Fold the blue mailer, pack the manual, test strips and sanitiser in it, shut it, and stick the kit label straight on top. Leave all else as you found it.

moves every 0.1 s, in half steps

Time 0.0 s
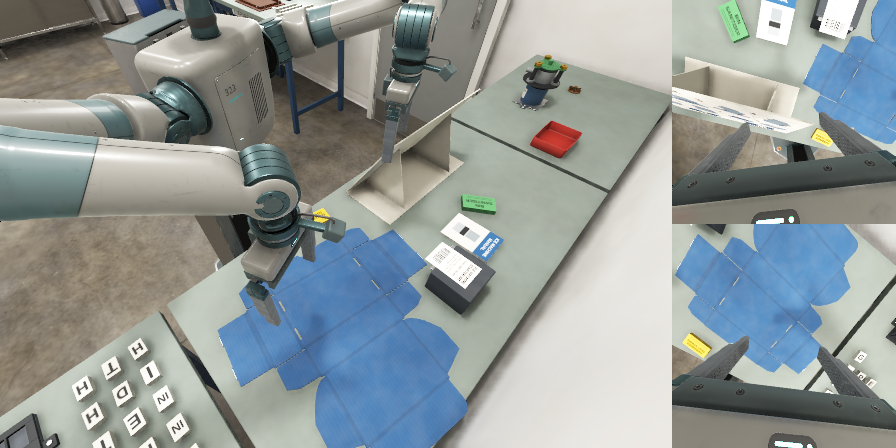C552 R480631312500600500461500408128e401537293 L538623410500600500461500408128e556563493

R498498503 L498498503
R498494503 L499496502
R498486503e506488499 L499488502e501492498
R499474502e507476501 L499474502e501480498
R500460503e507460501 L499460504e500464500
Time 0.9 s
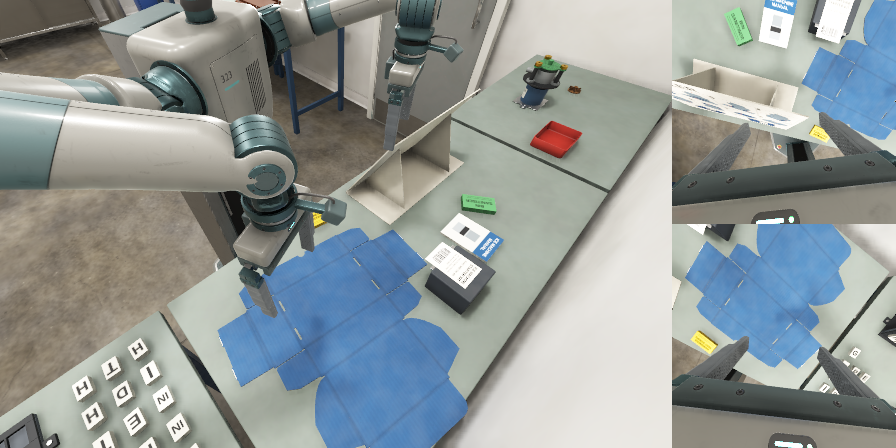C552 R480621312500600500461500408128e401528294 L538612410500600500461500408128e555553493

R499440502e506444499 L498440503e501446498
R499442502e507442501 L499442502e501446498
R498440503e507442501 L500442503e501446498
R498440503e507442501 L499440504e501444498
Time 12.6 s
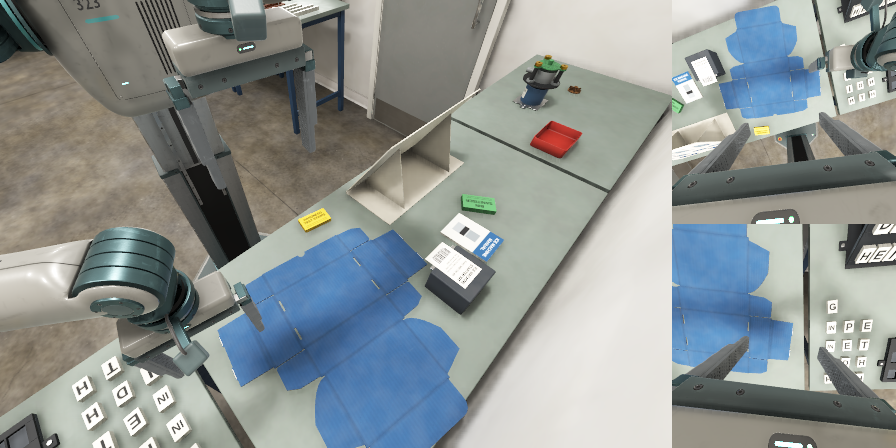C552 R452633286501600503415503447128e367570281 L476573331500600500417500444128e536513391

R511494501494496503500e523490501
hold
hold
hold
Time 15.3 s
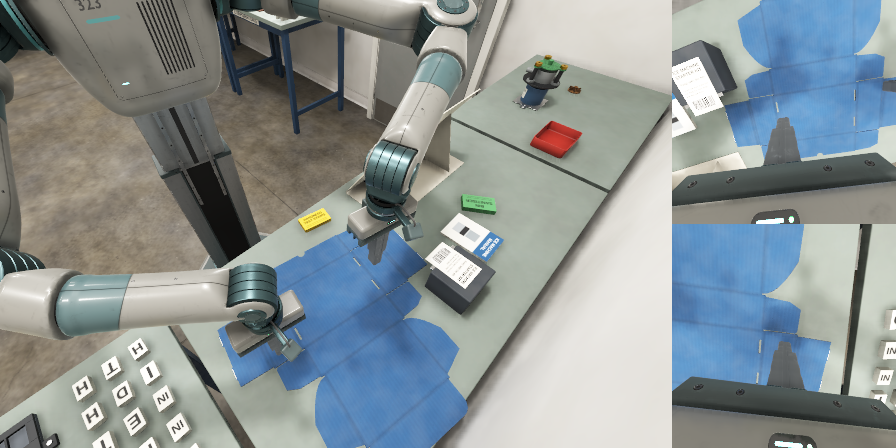C552 R470671296500600500416499446000e386589293 L522647338499600501416500445000e551557414

L586638514e492564512
L573616512
L556590508
L534554504
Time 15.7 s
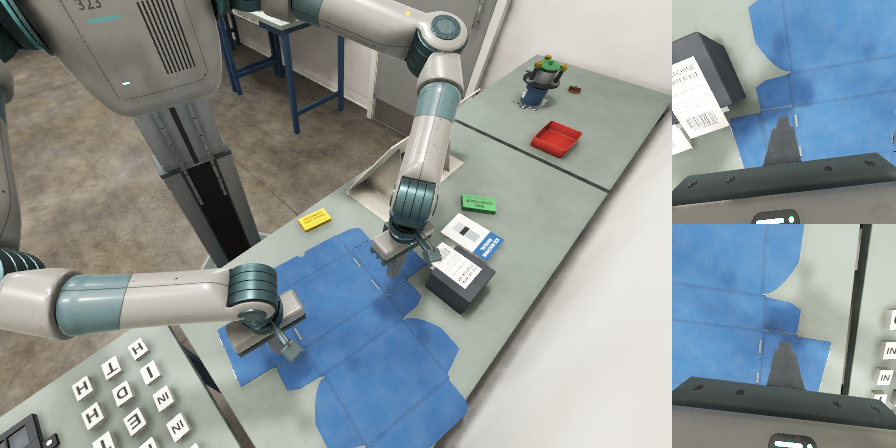C552 R470671296500600500416499446000e386589293 L535669340499600501416500445000e550566416

L515526502
hold
hold
hold
hold
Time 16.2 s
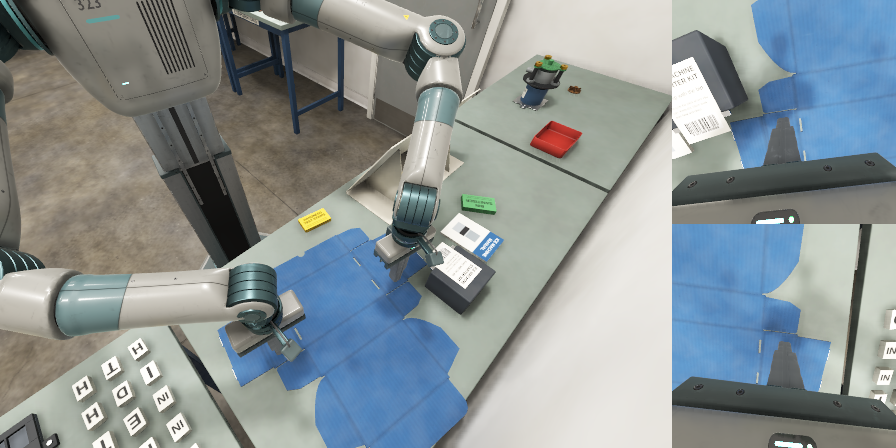C552 R470671296500600500416499446000e386589293 L537671340500600500416500445000e550568416

hold
R497498500 L496496501
L494494503
R496498498
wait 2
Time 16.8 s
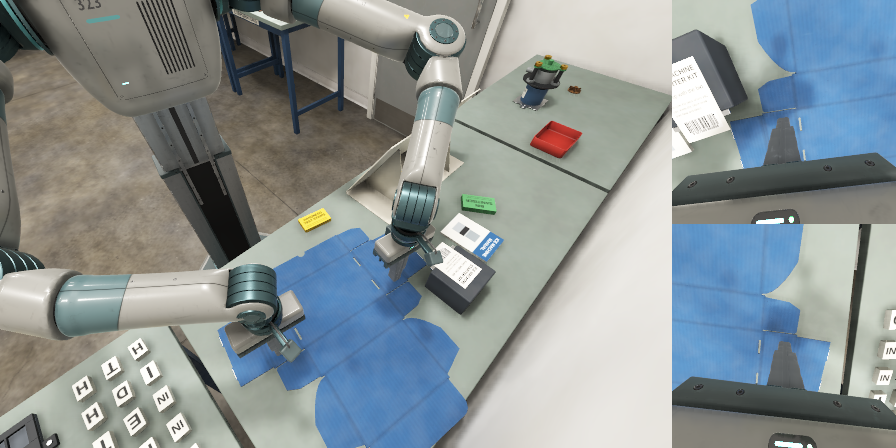C552 R470671296500600500416500446000e386589293 L536671340500600500416500445000e550568417

hold
R499518511500498500500 L497518514
R502538523 L497538524
R502556526501496499500 L497556527500498500500
R501558518 L498558518
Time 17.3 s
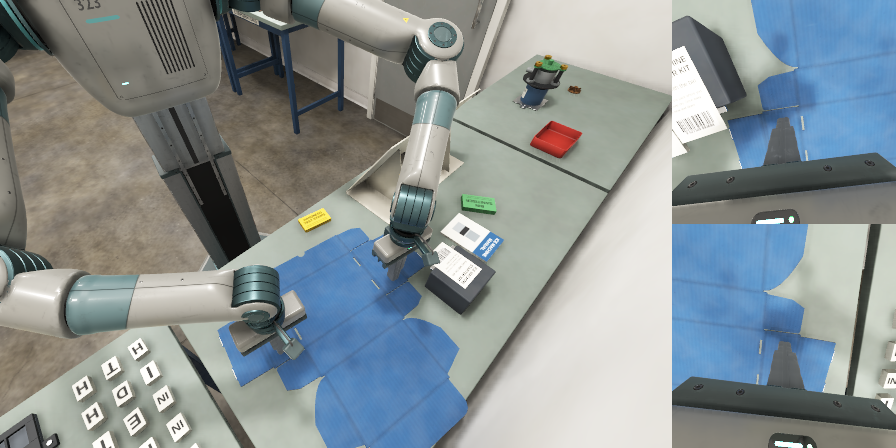C552 R470676299500600500417500445000e387591294 L536676343500600500416500445000e550570418

R497548508 L498548510
R497536503 L497536503
R496522501 L497520500
R494510500 L494510500
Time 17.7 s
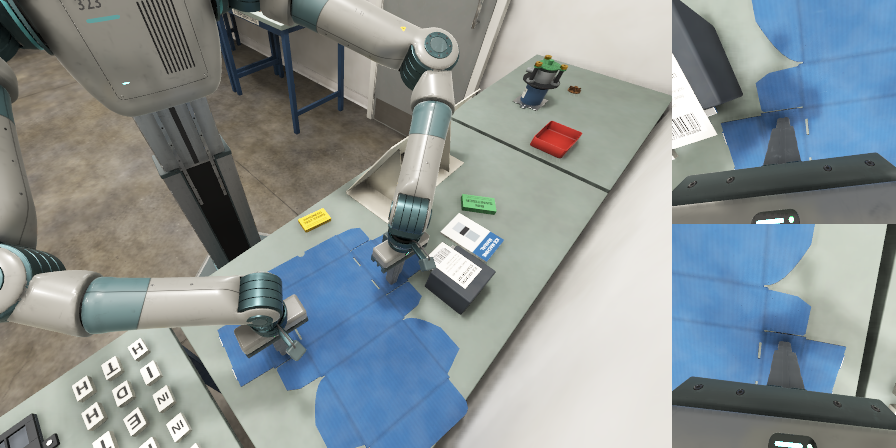C552 R470682299500600500417500444000e387594296 L536682344500600500417500445000e549574418

R485508492 L485508492
R472508485 L472508485
R462508476 L460508477
R455508471 L453508472
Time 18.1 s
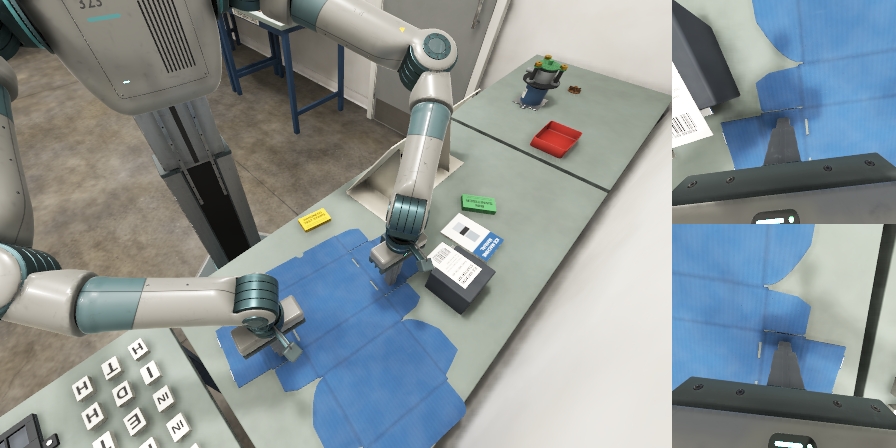C552 R468682298501600500417501444000e385594295 L535682343500600500417500444000e548574416

R450508469 L450508472
R452508471 L453508472
R464508478 L463508480
R477504486 L476504489
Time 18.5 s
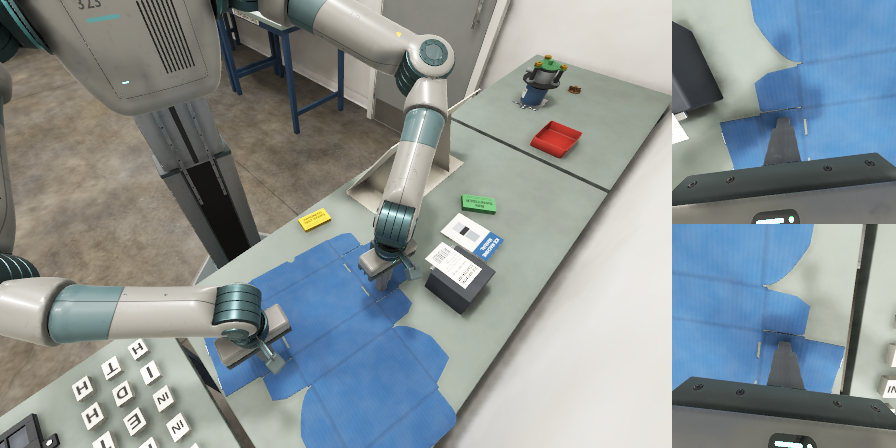C552 R462682294501600500417501444000e379593293 L529682338501600500417501444000e546575411

R490478492e494496497 L494478500
R496450487 L513450502
R494430454 L557428497
R482426419 L592426491
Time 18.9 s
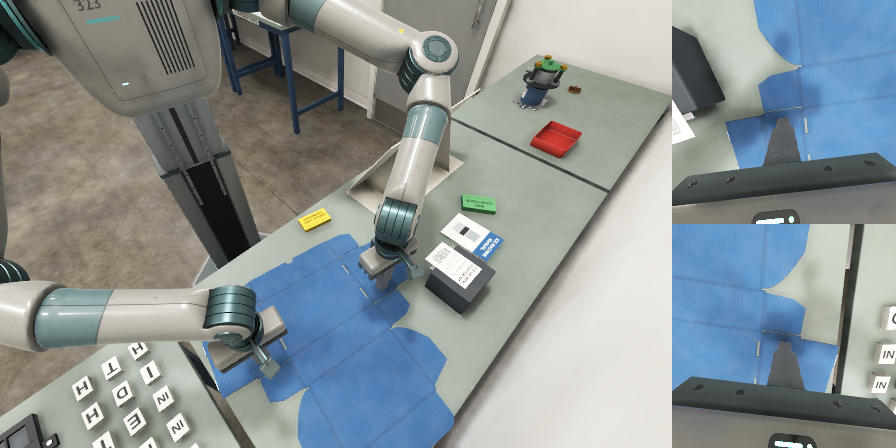C552 R461679292500600501417501444000e377591291 L529679337500600500417500445000e548572413

R476444403 L607442489
R477460407 L597460487
R484478438 L564476490
R490488466 L533488494
